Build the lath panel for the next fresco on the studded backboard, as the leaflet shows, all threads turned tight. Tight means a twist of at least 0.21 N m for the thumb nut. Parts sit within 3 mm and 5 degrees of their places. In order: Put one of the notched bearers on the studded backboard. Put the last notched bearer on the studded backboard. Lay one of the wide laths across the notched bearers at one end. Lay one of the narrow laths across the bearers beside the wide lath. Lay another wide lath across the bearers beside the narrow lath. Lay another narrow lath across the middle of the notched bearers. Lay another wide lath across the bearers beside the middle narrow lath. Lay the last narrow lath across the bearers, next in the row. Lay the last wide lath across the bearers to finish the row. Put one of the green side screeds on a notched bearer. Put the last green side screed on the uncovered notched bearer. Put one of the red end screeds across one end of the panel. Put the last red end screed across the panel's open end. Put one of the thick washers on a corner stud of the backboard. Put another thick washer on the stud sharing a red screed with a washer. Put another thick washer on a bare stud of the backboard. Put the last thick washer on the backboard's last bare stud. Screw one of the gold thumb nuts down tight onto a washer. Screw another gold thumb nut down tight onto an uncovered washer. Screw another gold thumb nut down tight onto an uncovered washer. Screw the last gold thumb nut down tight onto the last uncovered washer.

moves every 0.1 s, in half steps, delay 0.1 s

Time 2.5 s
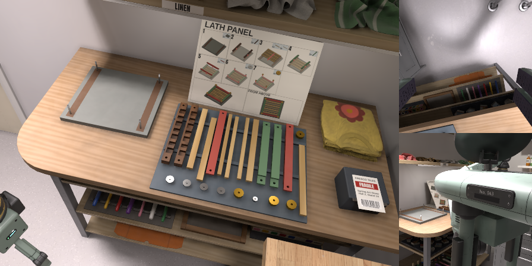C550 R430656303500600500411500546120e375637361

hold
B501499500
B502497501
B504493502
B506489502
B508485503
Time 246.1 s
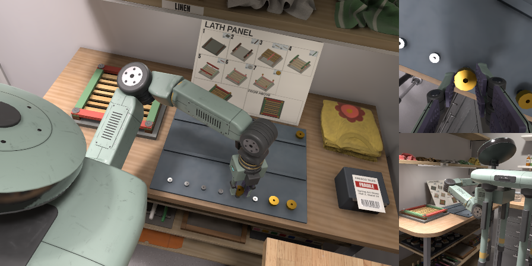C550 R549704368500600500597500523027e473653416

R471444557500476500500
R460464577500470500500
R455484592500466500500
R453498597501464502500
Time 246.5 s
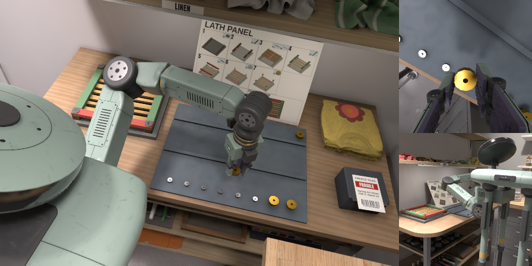C550 R543693379501600500592499539027e462649417

R451500598501462502500e428510510
R451500598501460502500
R452500595500460500500
R451500598502458499500
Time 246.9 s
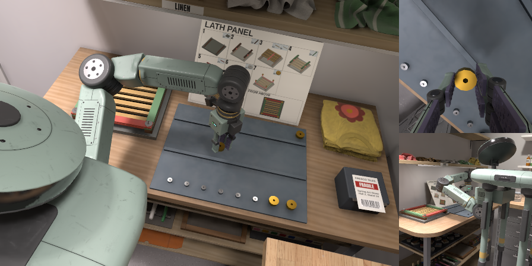C550 R533693400500600499578500563027e447651419

R450500600503456501500
R453500597501458502500
R453500597500456500500e459506495
R452500595502458499500e464508495
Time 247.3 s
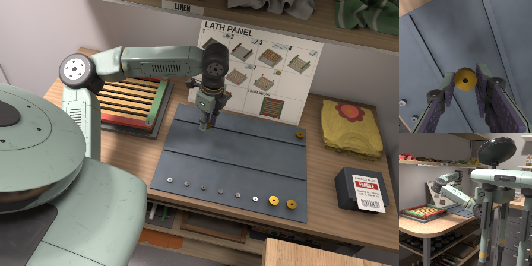C550 R522693421500600500554500584027e434651418

R451500598503458501500
R452500595501458502500
R451500598500460500500
R452500595502462499500
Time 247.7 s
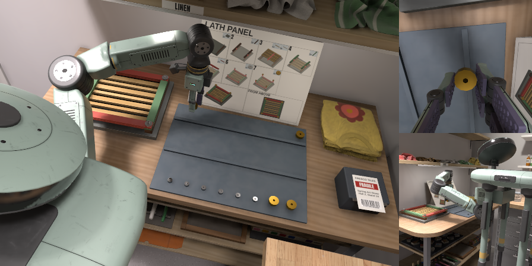C550 R511693444500600499521501598027e427652417

R452498595502462499500
R453498597503464501500
R453500597501466502500
R456502589500470500500
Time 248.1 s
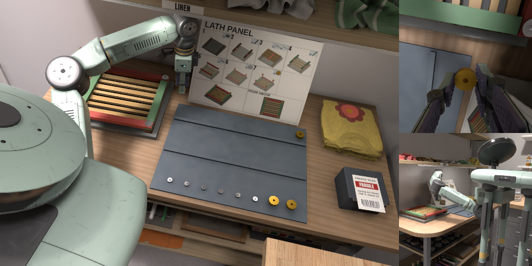C550 R500692465500600500494500600027e427653417

R462502581502476499500
R471502566503486501500
R477504550503494501500
R486510534
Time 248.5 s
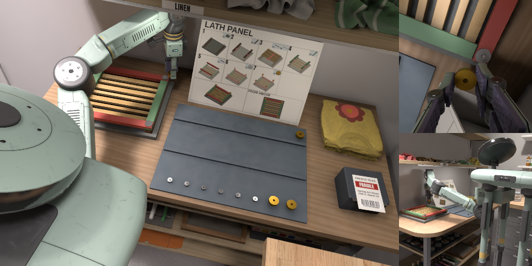C550 R493693479500600499479501598027e430654418

R494510518
R499506507
hold
hold
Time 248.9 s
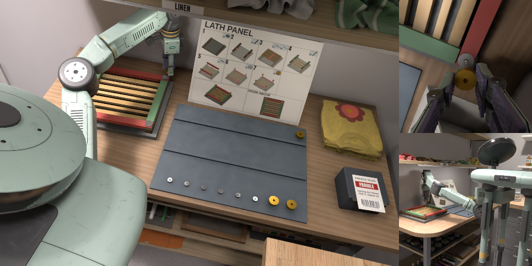C550 R491695484500600500478500598027e432656419

R499500498
R495502498
R491502499
R488504498
R490504497
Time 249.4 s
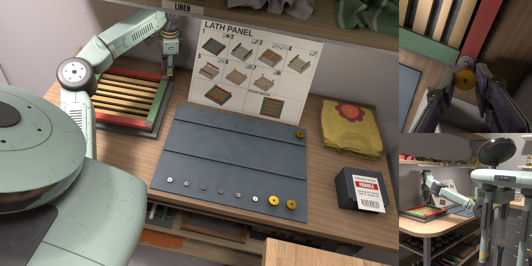C550 R490695484500600500478500598027e431656419

R490504497
R488502498
R491504499
R496508500
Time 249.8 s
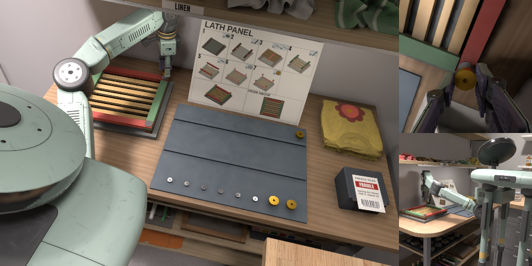C550 R487696484500600500478500598027e428656419

R500510500
R500512500500498500500
R500512500
R500510500
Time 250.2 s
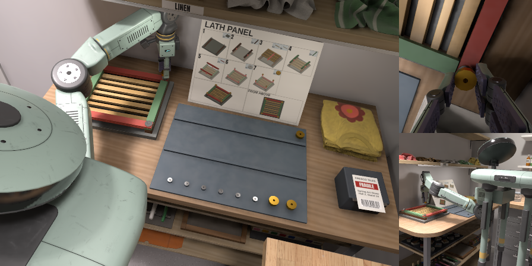C550 R487698484500600500478500598027e427657419

R500506500
R500500500
hold
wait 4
R500500500500546500500
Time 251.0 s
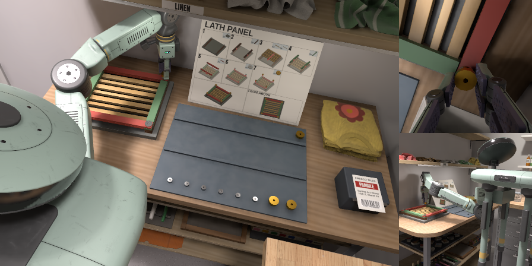C550 R487699484500600500478500598027e427657419

R500500500500592500500
R500500500500610500500
R500500500500610500500
R500500500500612500500
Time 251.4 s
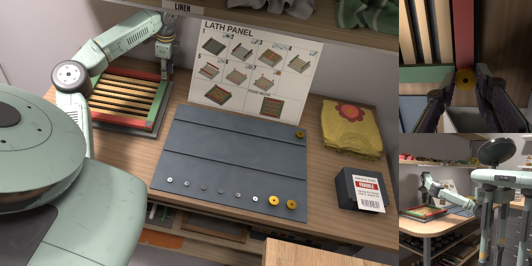C550 R487699484500600500539500592027e427659420

R501500502500612500500
R501500502500610500500
R501500502500612500500
R501500502500614500500
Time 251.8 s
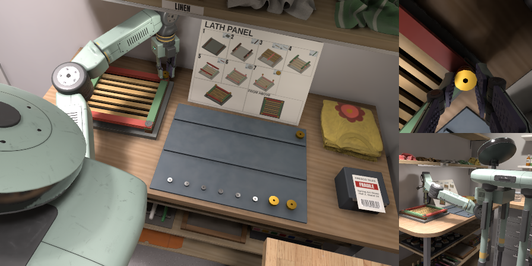C550 R487699483500600500590500544027e427661420

R501498502500612500500
R502498504500610500500
R503498503502608499500
R503498503502610499500
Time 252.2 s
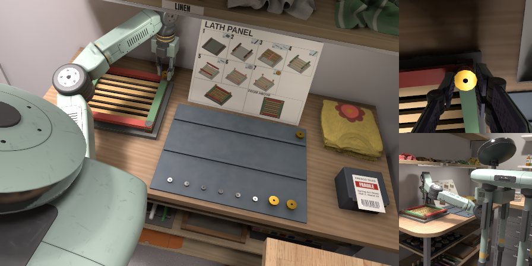C550 R487699483500600499593500463027e427663421

R503498503502612499500
R503498503502612499500e499492498
R503498501499610498500
R503498501499612498500
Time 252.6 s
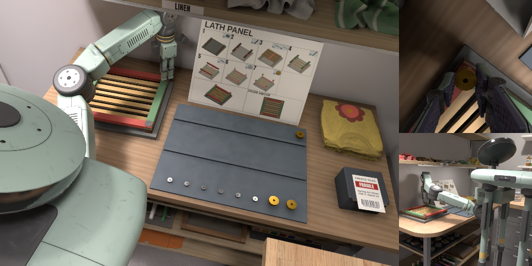C550 R486699484499600500527500404027e427663421

R504498500500612500500
R504498500500612500500
R504498500499612498500
R504498500499614498500e500488496
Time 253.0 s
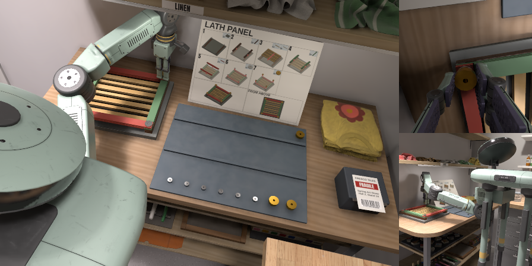C550 R486699484499600500458500409027e427664421

R504498498499612498500
R504498498500612500500
R504498498500614500500
R504498498499612498500
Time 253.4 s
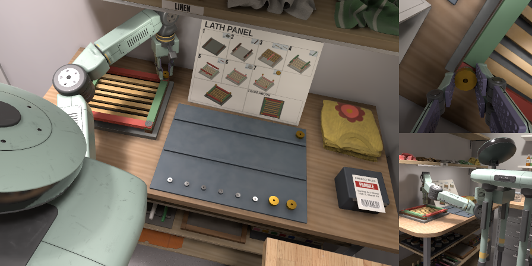C550 R487699484500600500404500471027e427663421

R502498499500602500510
R502498499500568500500
hold
R500502500
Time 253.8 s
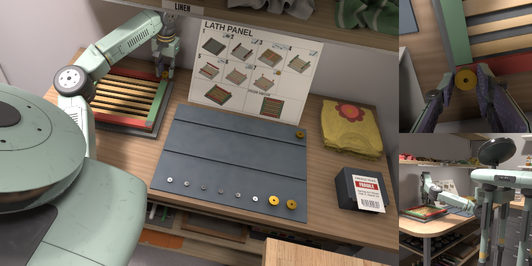C550 R487699484500600501408500538033e427665421

R500502500500492500500
R500500500500454500500
R500500500500412500500
R500500500500390500500
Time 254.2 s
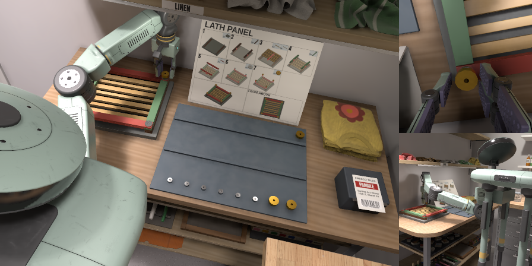C550 R487699484500600500402500518037e427664421

R499500498499388498500
R499500498499388498500
R500500500500388500500
R501500502500386500500
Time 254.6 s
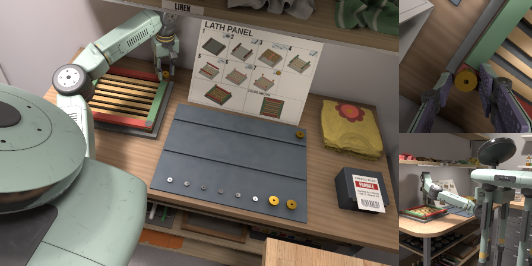C550 R487699484500600500420500440037e427662421

R500498500500386500500
R500500500500386500500
R500500500500388500500
R500500500500388500500
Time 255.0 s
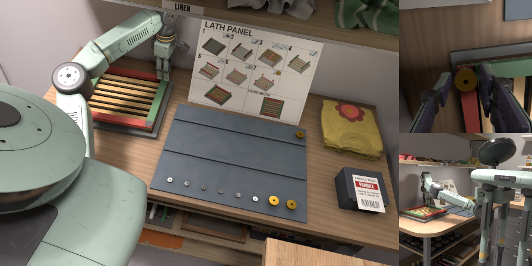C550 R487699484500600500481500402037e427661420

R500500500500386500500
R500500500500388500500
R500500500500386500500
R500500500500388500500
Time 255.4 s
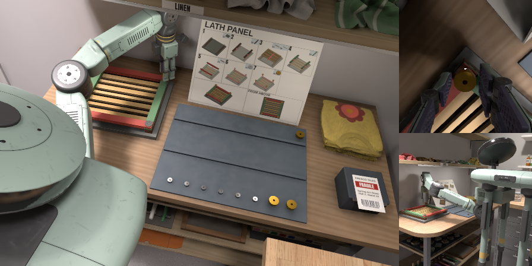C550 R487699484500600500560500420037e427658419

R500498500500386500500
R500498500500388500500
R500500500500386500500
R500500500502388499500
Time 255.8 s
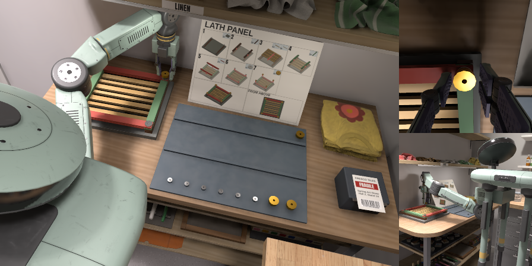C550 R487699484500600500600500501037e428654418

R500500500500388500500
R500500500500386500500
R500500500500388500500e499496498
R500500500500388500500
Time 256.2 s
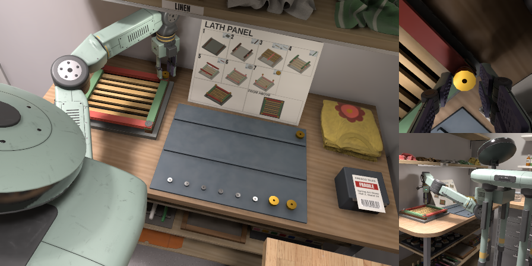C550 R487699484500600500574500567037e428652417

R498502501500388500500
R500500500500388500500
R500498500500394500500
R500498500500434500500
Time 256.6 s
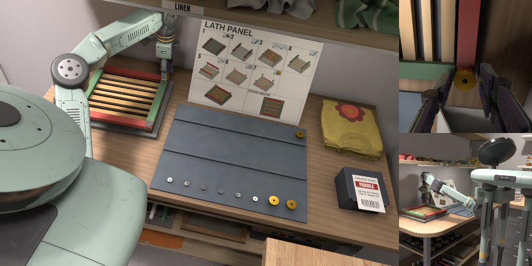C550 R487699484500600500500500600037e428650416

R502500499500476500500
hold
R500500500
R500500500500500500481
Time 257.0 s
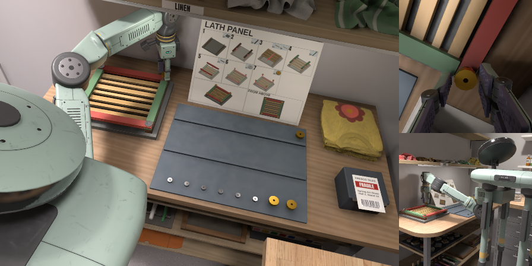C550 R487699484500600500471500596037e429648415

R498500501
R497500499500508500500
R497500499500546500500
R500500500500588500500
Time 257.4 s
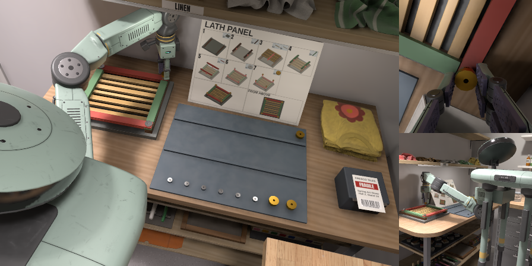C550 R487699484500600500477500597028e429648415

R500500500500608500500
R500500500500612500500
R500500500500614500500
R500500500500612500500
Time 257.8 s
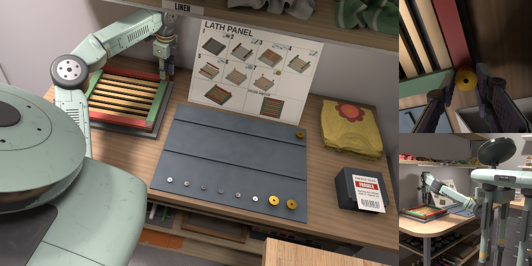C550 R487699483500600500551500586027e428651417

R501500502500614500500
R501500502499612498500
R501500502500612500500
R501500502500610500500
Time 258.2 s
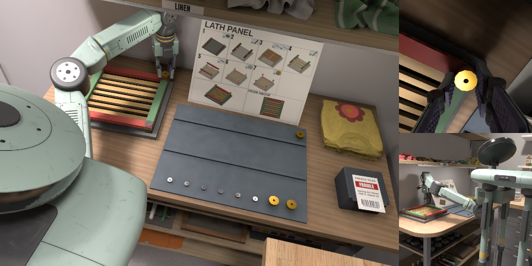C550 R486699483500600500598500519027e427655418

R503500501500610500500
R503500501500614500500
R502500499499612498500
R502500499499610498500
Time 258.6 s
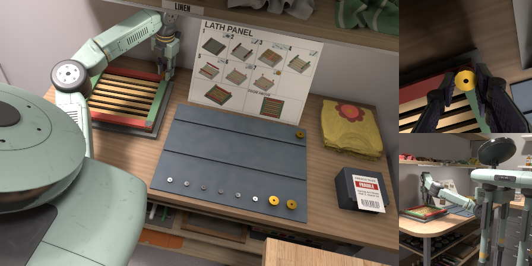C550 R486699484500600500581500441027e427658419

R502500499500610500500
R502500499500610500500
R502500499500612500500
R502500499500612500500
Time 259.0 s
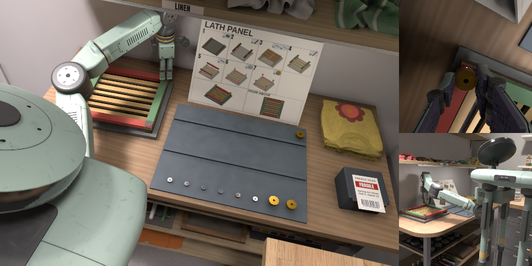C550 R486699484500600500512500401027e426660420

R502500499500614500500
R501500497500614500500
R501500497500610500500
R501500497498612501500
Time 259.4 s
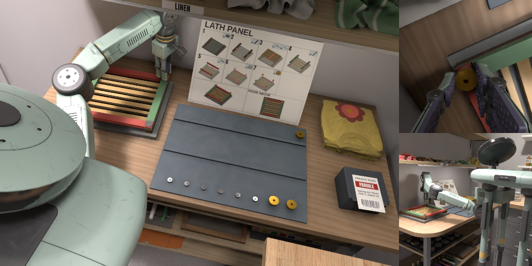C550 R487699484500600501428500430027e426663421

R501500497498614501500
R501500497500610500500e502492499
R499500498500610500500
R499500498500606500510
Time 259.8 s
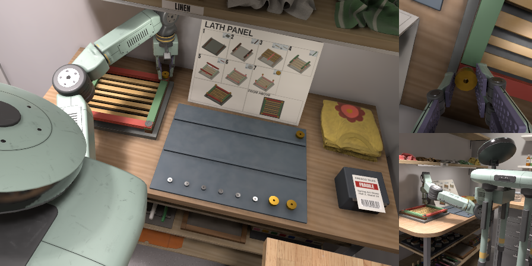C550 R487699484500600501400500495027e426663421

R499500498498568501500
hold
hold
R500500500500492500500
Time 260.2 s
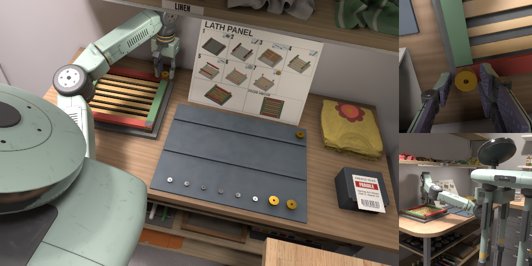C550 R487699484500600500406500535038e427664421

R500500500500454500500
R500500500500412500500
R500500500500390500500
R500500500500386500500
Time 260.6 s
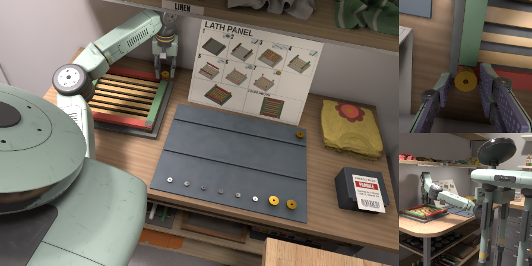C550 R487699484500600500400500492038e427663421

R500500500500388500500
R500500500500386500500
R500500500500386500500
R500500500500388500500
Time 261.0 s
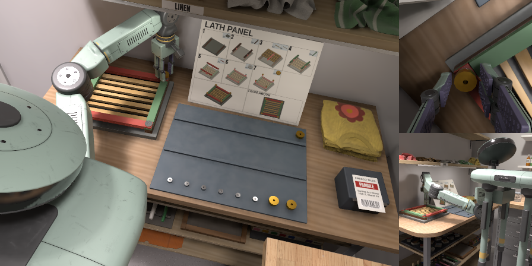C550 R487699483500600500438500421038e426661420

R498500501500386500500
R500498500500388500500
R500500500500388500500
R500500500500390500500
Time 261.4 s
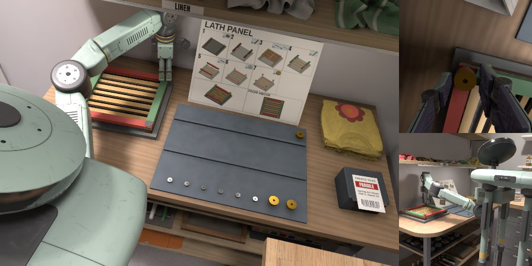C550 R487699484500600500527500404038e427658419

R500500500500388500500
R500500500500386500500
R500500500500386500500
R500500500500388500500
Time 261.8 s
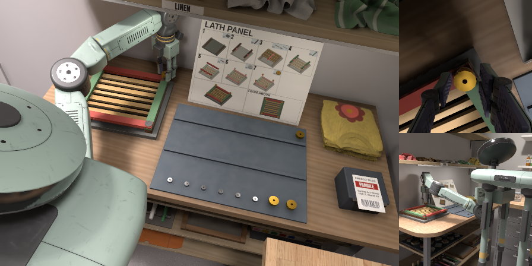C550 R487699484500600500584500446038e427655418

R500498500500388500500
R500500500500386500500
R500500500500388500500e499496498
R500500500500386500500
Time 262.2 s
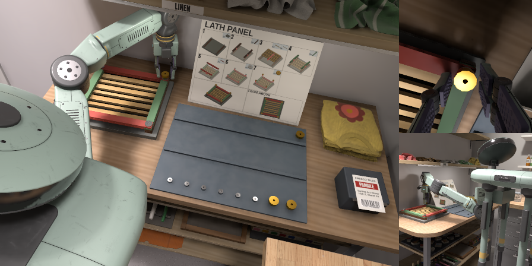C550 R487699484500600500593500536038e428652417

R500500500500388500500e499498498
R500500500500388500500e498506501
R500500500500386500500
R500500500500386500500
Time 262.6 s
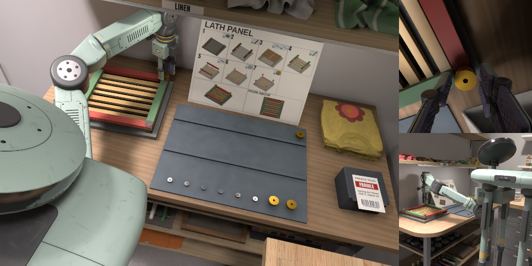C550 R487699484500600500545500589038e427652417

R500498500500388500500
R500500500500396500500
R500500500500434500500
hold
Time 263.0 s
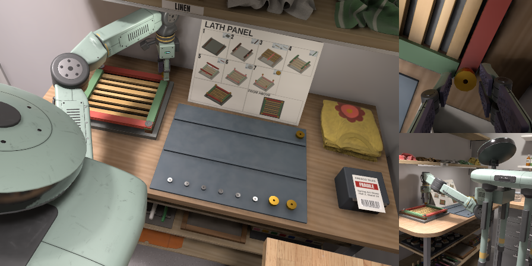C550 R487699484500600500470500596038e428649415

R500500500
hold
R500500500500500500481
hold
hold
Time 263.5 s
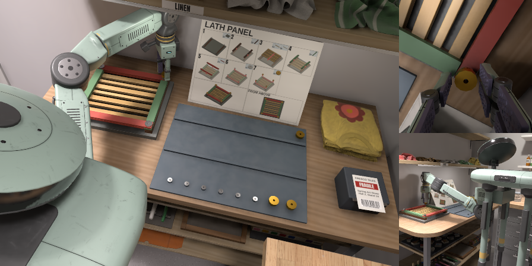C550 R487699484500600500466500594037e428649415

hold
hold
hold
R500500500500508500500
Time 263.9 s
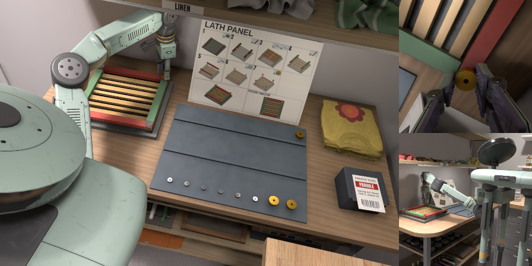C550 R487699483500600500466500594028e428649415

R500500500500546500500
R500500500500588500500
R500500500500608500500
R500500500500614500500
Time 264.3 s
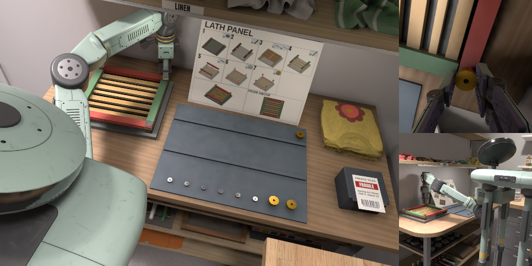C550 R487699483500600500498500600028e428650416

R500500500500616500500
R501500502500614500500
R501500502500612500500
R501500502500614500500
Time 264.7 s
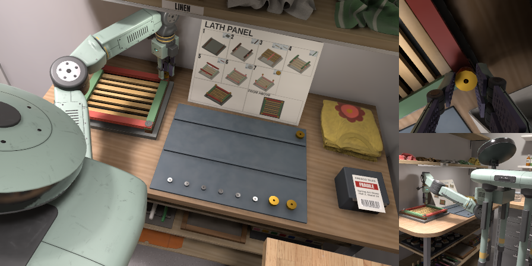C550 R487699483500600500572500569028e427654417

R502500499500612500500
R502500499500614500500
R502500499500614500500
R502500499500612500500
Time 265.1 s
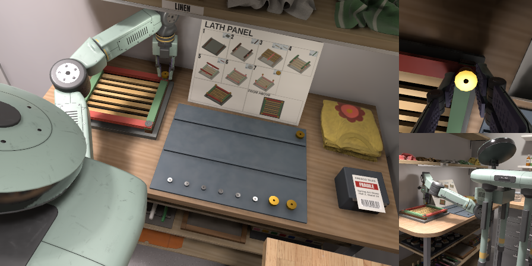C550 R486699484500600500598500482028e426658419

R502500499500614500500
R502500499500614500500
R502500499498614501500
R502500499498614501500
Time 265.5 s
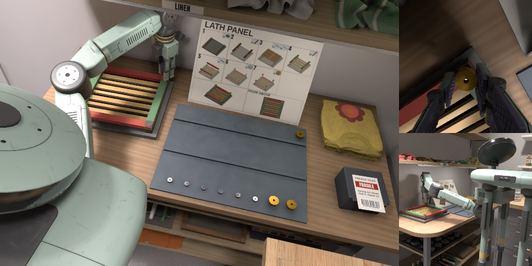C550 R486699484500600501562500421028e426660420

R501500497500614500500
R501500497500614500500
R501500497500614500500
R501500497500614500500
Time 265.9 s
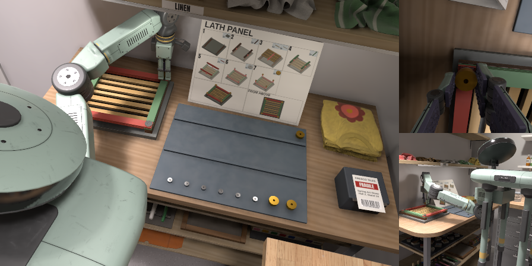C550 R487699484500600500483500401028e426662420

R501500497500612500500
R499500498500612500500
R499500498500614500500
R499500498500612500500e499492498
